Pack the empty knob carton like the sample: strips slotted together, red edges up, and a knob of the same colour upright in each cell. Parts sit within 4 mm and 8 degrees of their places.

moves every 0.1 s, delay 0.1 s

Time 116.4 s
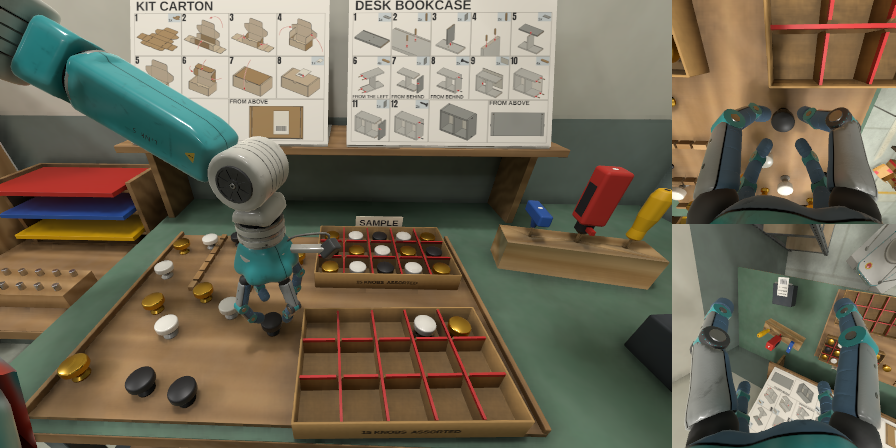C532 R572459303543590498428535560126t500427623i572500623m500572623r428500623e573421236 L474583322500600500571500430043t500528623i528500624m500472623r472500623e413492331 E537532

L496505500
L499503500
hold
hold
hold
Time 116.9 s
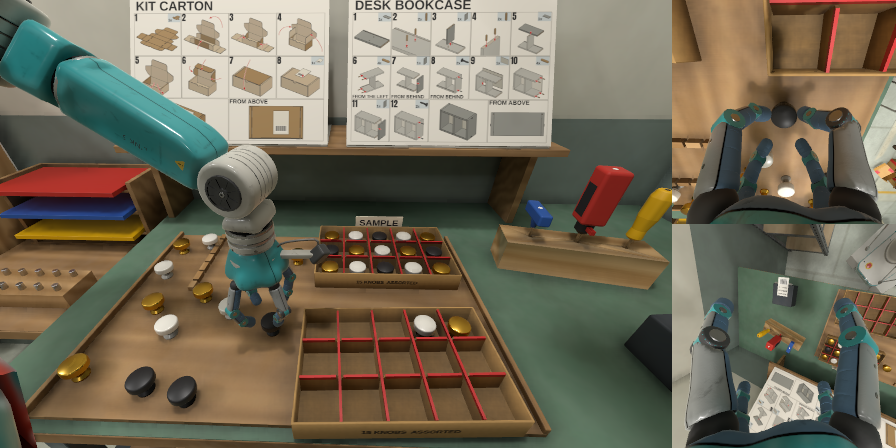C532 R572460303543590498428535560126t500427623i572500623m500572623r428500623e572421236 L471585322500600500571500430043t500528623i528500624m500472623r472500623e411493330 E537532

L501506499t500497499i495500499m500504499r504500499
L503513499t500493498i490500497m500510497r509500497
L502514499t500498499i496500499m500504499r503500499
L500510500t500501501i502500501m500499501r499500501
L499505499i505500501
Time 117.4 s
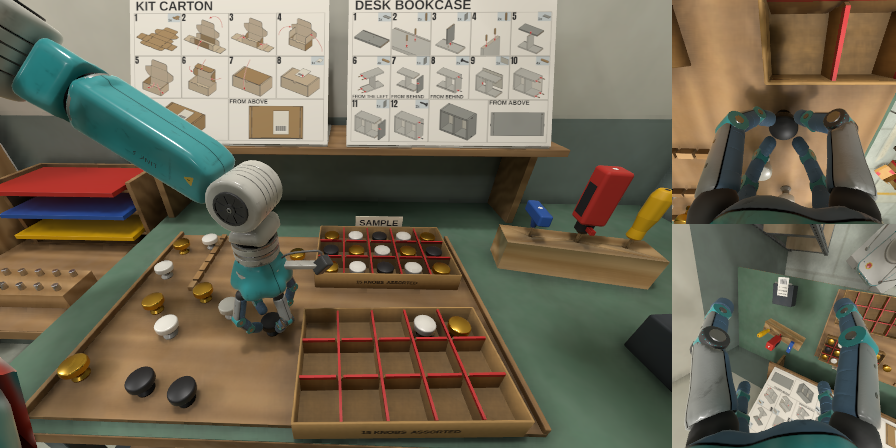C532 R572460303543590498428535560126t500427623i572500623m500572623r428500623e572421236 L472591322500600500571500430033t500524622i522500622m500478622r477500622e413496330 E537532

L499501499t500501501i504500501
Lr499500500
Lt500495500i496500500m500505500r504500500
L500499500t500495500i495500500m500506500r505500500
Lt500495500i495500500r505500500
Lt500494500i495500500m500506500r505500500
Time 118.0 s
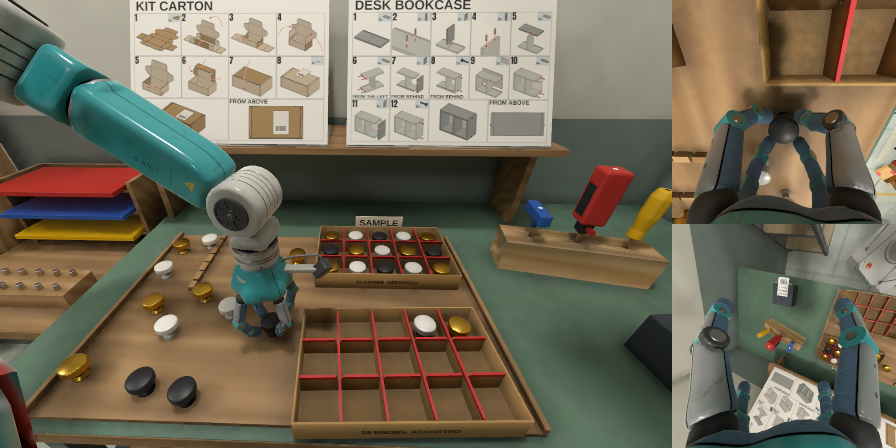C532 R572460303543590498428535560126t500427623i572500623m500572623r428500623e572421236 L472592322500600500571500430032t500523623i524500623m500477624r477500623e413497330 E537532

Lt500497499i497500499m500504498r504500499
Lt500494497i491500496m500510495r509500496
hold
Lt500494497
hold
Lm500509497
hold
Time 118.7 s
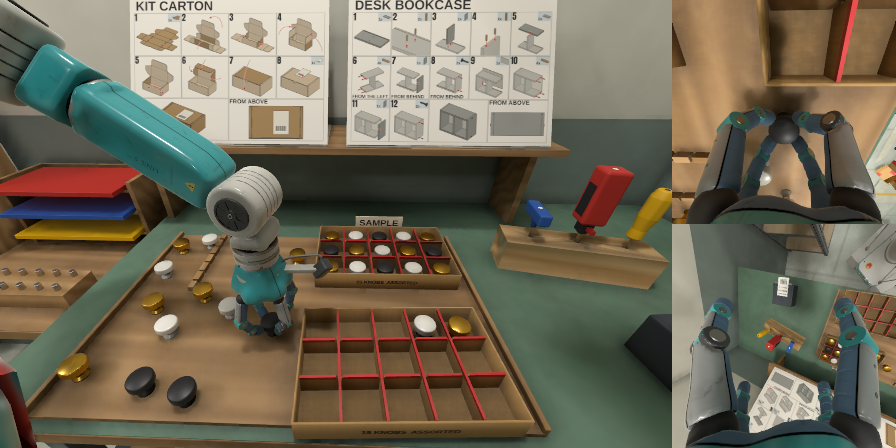C532 R572460303543590498428535560126t500427623i572500623m500572623r428500623e572421236 L472592322500600500571500430029t500522623i522500623m500479623r479500623e413497330 E537532

L500497499
L500490499
L499483500
L499479500
L501478499
